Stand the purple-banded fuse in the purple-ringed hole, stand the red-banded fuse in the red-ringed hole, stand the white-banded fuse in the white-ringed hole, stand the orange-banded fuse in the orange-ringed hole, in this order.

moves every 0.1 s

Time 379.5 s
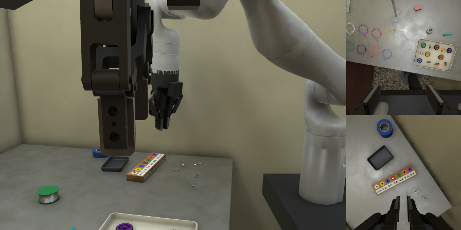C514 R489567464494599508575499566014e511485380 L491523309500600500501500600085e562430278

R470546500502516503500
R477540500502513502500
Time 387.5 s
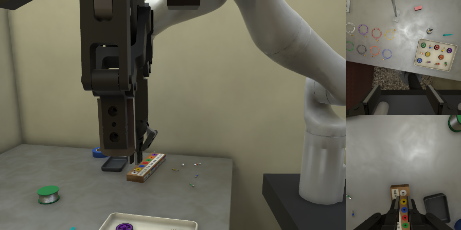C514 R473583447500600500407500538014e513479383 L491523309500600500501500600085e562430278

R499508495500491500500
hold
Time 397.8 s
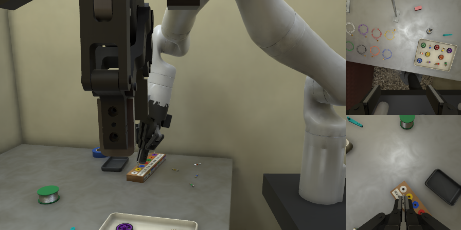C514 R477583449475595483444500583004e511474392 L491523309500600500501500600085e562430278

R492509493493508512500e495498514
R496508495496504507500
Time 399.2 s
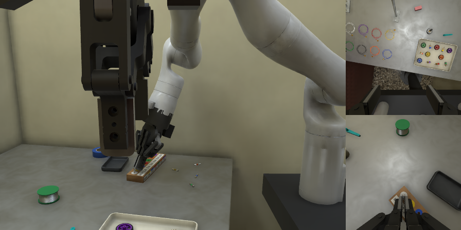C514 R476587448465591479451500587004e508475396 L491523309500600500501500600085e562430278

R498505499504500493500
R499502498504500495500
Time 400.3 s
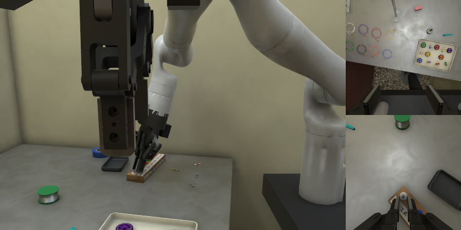C514 R475588447470594484450500587014e509477391 L491523309500600500501500600085e562430278

hold
hold
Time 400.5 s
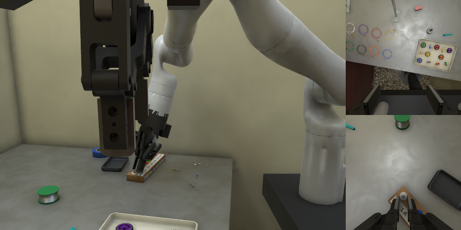C514 R475588447470594484450500587014e509477391 L491523309500600500501500600085e562430278

hold
hold
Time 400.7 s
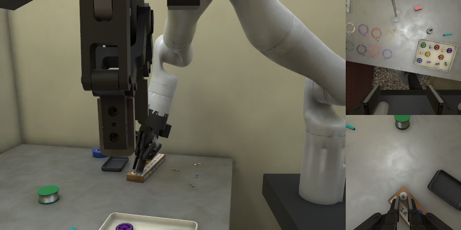C514 R475588447470594484450500587014e509477391 L491523309500600500501500600085e562430278

hold
R500494500
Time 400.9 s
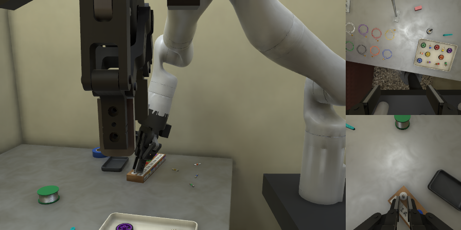C514 R475588447470594484450500587014e509477391 L491523309500600500501500600085e562430278

R501487501500500499500
R505485503502501495500
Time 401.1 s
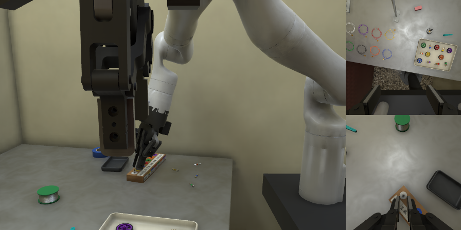C514 R475585447471594484451500587014e511475391 L491523309500600500501500600085e562430278

R512488506505501489500
R519491510509502483500e503515477
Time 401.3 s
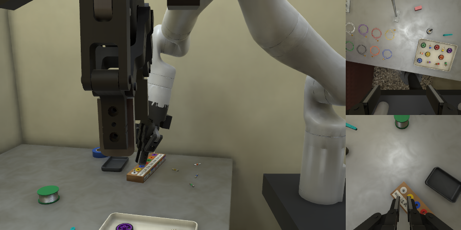C514 R478583449478597487451500587014e512475388 L491523309500600500501500600085e562430278

R524494514512503479500e497527474
R527498515513503476500
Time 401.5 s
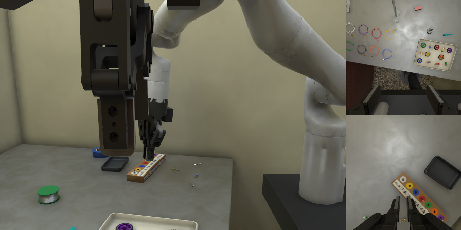C514 R482581451488599494453500588014e512480383 L491523309500600500501500600085e562430278

R529500517513503474500
R530503517513503472500
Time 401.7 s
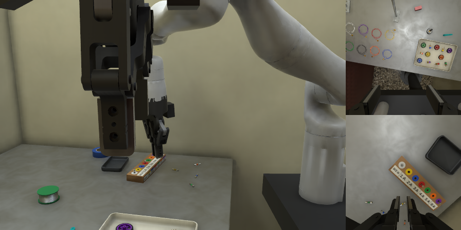C514 R489581455511599506456500590014e510487379 L491523309500600500501500600085e562430278

R529505517513503472500
R529508517513503472500
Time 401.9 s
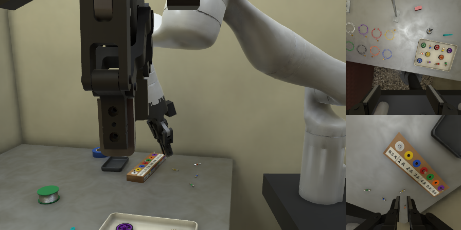C514 R496581459531594515458500591014e506497378 L491523309500600500501500600085e562430278

R531509518512504472500
R531512517511504472500
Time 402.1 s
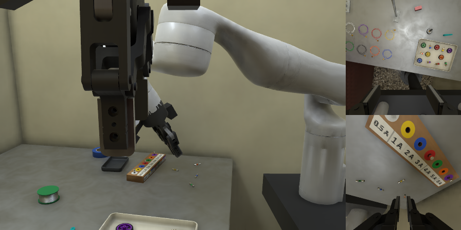C514 R502583462550584522460500592014e503509378 L491523309500600500501500600085e562430278

R530515517511503473500
R525517514509502478500
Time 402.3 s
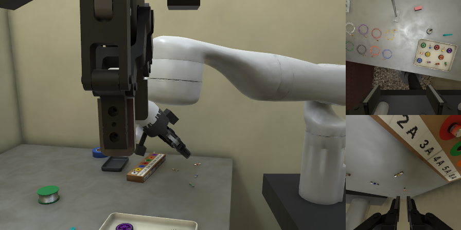C514 R508586466566570527462500593014e499522379 L491523309500600500501500600085e562430278

R518517511506502484500
R509511505503501491500
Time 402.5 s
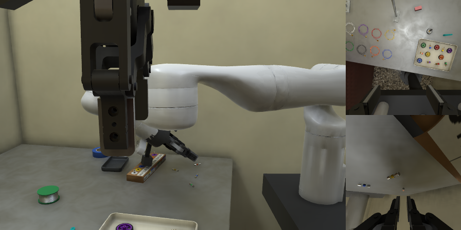C514 R513590468575560529464500593014e498531381 L491523309500600500501500600085e562430278

R503505502
hold
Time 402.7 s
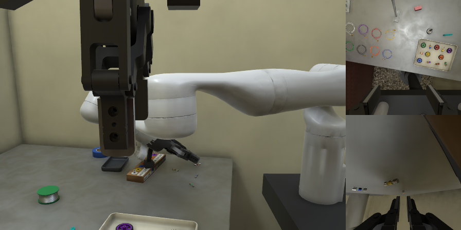C514 R513591469576557530464500593014e497533382 L491523309500600500501500600085e562430278

hold
R501503500
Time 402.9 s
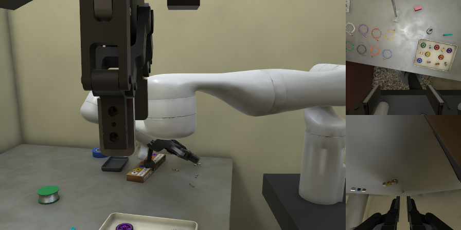C514 R513591469576557530464500593014e497533382 L491523309500600500501500600085e562430278

R501506500500499500500
R501506499500498500500
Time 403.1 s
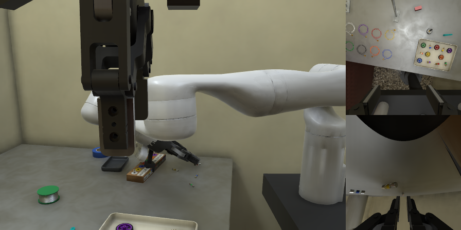C514 R514592469576557530464500593014e498534382 L491523309500600500501500600085e562430278

R500504499
hold
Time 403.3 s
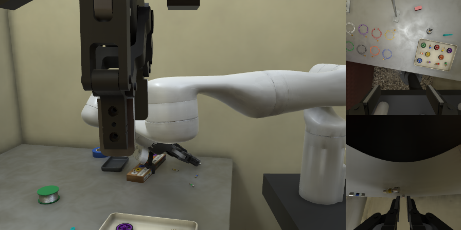C514 R514593469576557531462500593014e498535381 L491523309500600500501500600085e562430278

hold
R500501500500500500493
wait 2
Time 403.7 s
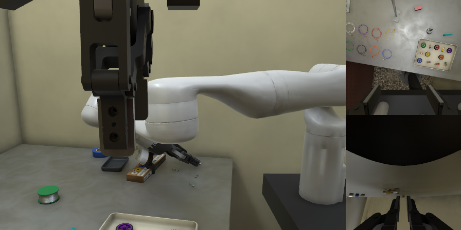C514 R514593469576557531462500593014e498535381 L491523309500600500501500600085e562430278

hold
hold
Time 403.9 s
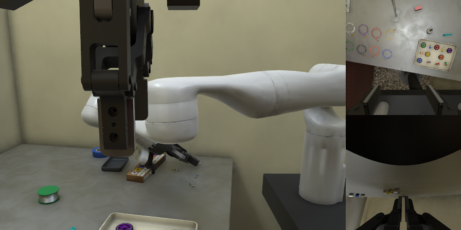C514 R514593469576557531462500593005e498535381 L491523309500600500501500600085e562430278

hold
R500501501500500500497
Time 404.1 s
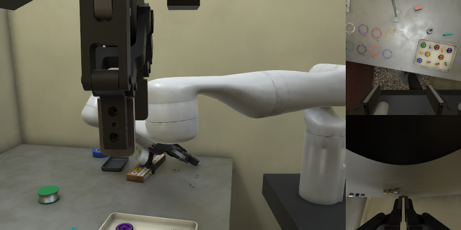C514 R514593469576557531462500593004e498535381 L491523309500600500501500600085e562430278

hold
hold
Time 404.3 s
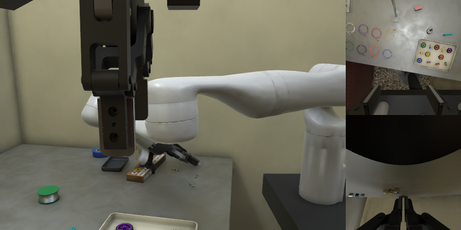C514 R514593469576557531462500593004e498535381 L491523309500600500501500600085e562430278

hold
R500499500
R499496500499501501500
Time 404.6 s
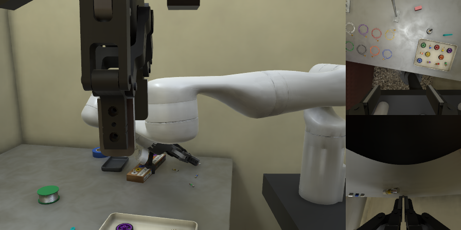C514 R514593469576557531462500593004e498535381 L491523309500600500501500600085e562430278

R495489501497504507500
R489484503495508514500
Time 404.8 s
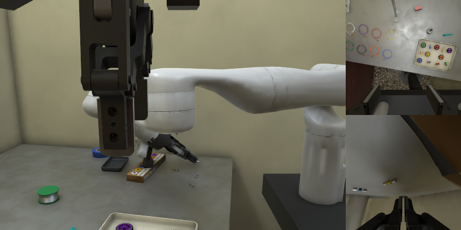C514 R512590469573564526466500594004e497531382 L491523309500600500501500600085e562430278

R485484504494511520500
R483488504494512523500
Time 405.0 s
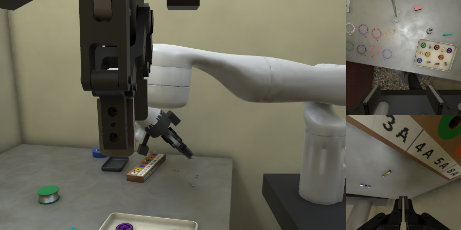C514 R508587470563576517475500597004e495521387 L491523309500600500501500600085e562430278

R483490504494512525500e500450519
R483492503495513525500e503453517
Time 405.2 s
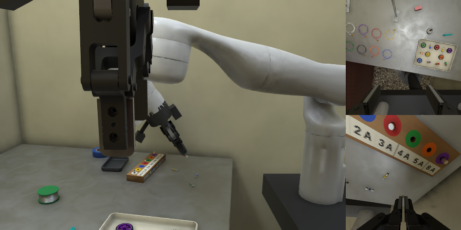C514 R505585471549587508484500599004e495511391 L491523309500600500501500600085e562430278

R482493503497513526500
R482494503498512526500
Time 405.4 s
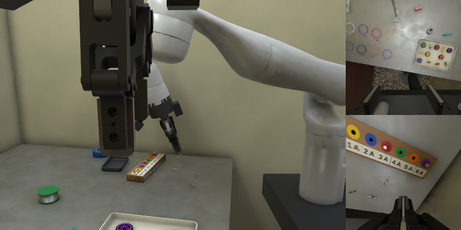C514 R501584472531595502494500600004e496502394 L491523309500600500501500600085e562430278

R483495502499512525500
R484496503501513525500
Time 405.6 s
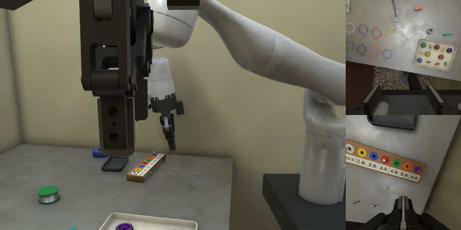C514 R497583472513599499504500600004e498494396 L491523309500600500501500600085e562430278

R483498502502513526500
R483499501503512525500
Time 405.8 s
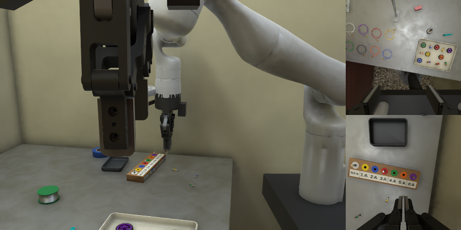C514 R493582473493600500514500599004e501489395 L491523309500600500501500600085e562430278

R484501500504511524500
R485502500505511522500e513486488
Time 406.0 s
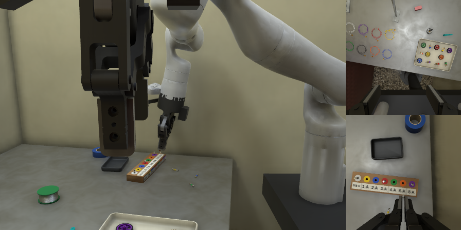C514 R490583473476597505522501597004e503486394 L491523309500600500501500600085e562430278

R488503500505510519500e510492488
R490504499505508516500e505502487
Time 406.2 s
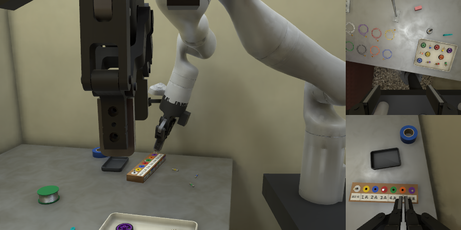C514 R487583473464593510530501596004e505483392 L491523309500600500501500600085e562430278

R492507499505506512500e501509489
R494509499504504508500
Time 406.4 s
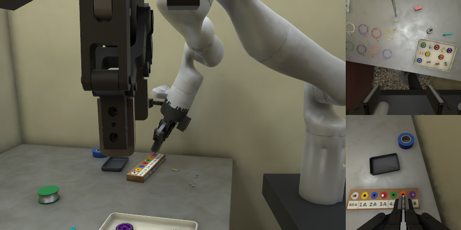C514 R485585473457589515534500594004e506485389 L491523309500600500501500600085e562430278

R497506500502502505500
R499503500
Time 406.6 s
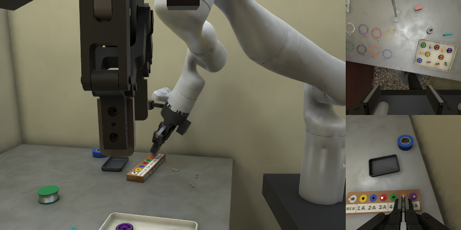C514 R485586473454587517535500594004e505487388 L491523309500600500501500600085e562430278

hold
hold
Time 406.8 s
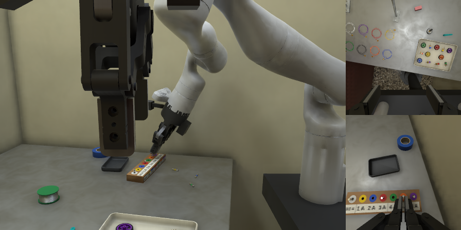C514 R485586473454587517535500594004e505487389 L491523309500600500501500600085e562430278

R500499500501500501500
R500498500501500503500
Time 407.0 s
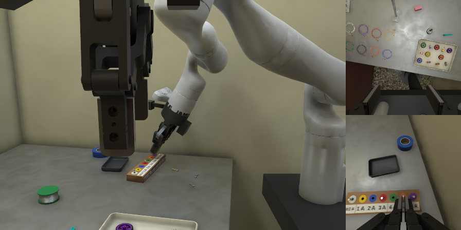C514 R485585473453587517535500594004e505487388 L491523309500600500501500600085e562430278

R500499500501500504500
R500501500502500504500
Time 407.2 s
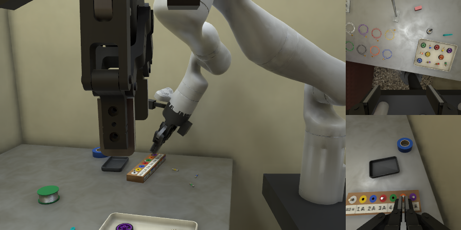C514 R485585473451586518535500594004e504488389 L491523309500600500501500600085e562430278

R500502499
R500502500500500501500
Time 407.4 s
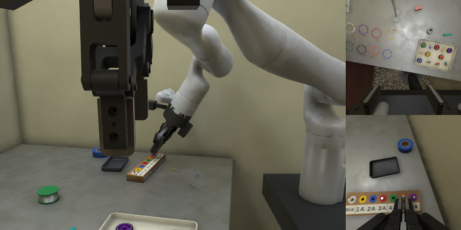C514 R485586473450584519535500594004e504489388 L491523309500600500501500600085e562430278

R500501501500500501500
hold
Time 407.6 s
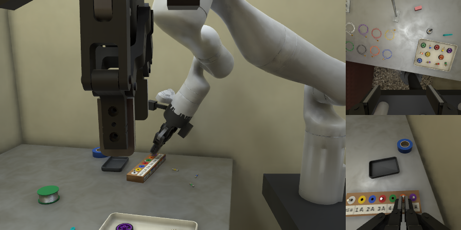C514 R485586473449584519535500594004e504490389 L491523309500600500501500600085e562430278

hold
R499502499
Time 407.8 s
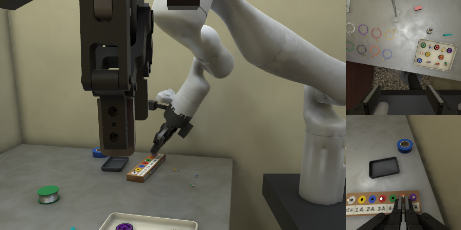C514 R485586473449584519535500594004e503490389 L491523309500600500501500600085e562430278

R499503499
R499504499
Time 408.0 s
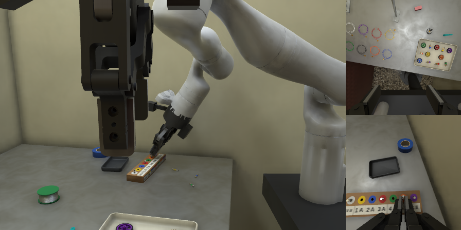C514 R484587473449584519535500594004e503490388 L491523309500600500501500600085e562430278

R500504500
R500503500
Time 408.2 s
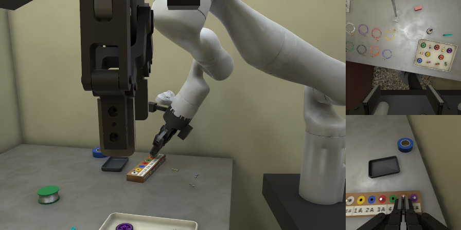C514 R484588473449584519535500594004e503491389 L491523309500600500501500600085e562430278

R500503500
R500501500
hold
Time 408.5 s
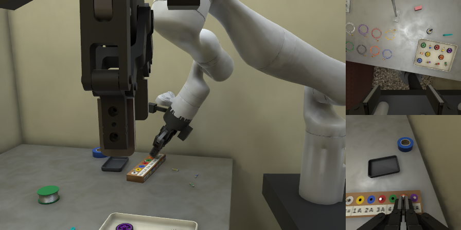C514 R484588473449584519535500594004e503492389 L491523309500600500501500600085e562430278

hold
R500501500500500500508
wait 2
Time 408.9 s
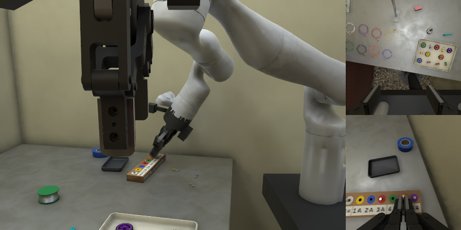C514 R484588473449584519535500594004e502492389 L491523309500600500501500600085e562430278

hold
hold
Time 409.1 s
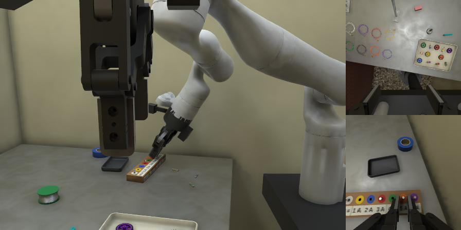C514 R485588473449584519535500594014e502492389 L491523309500600500501500600085e562430278

hold
hold
hold
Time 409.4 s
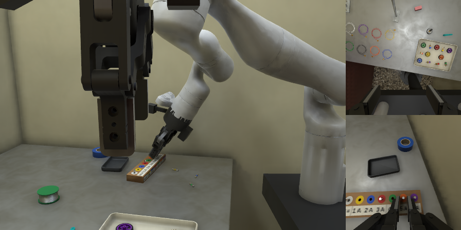C514 R484588473449584519535500594014e502492389 L491523309500600500501500600085e562430278

R500493500
R500485500500500499536
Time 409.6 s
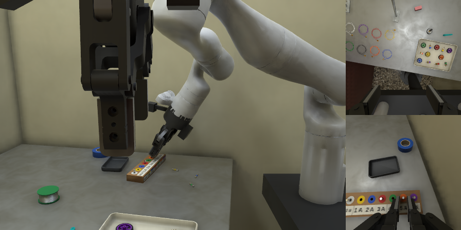C514 R485587473449584519535500594014e503491389 L491523309500600500501500600085e562430278

R499477500499500497500
R499471500498500495500
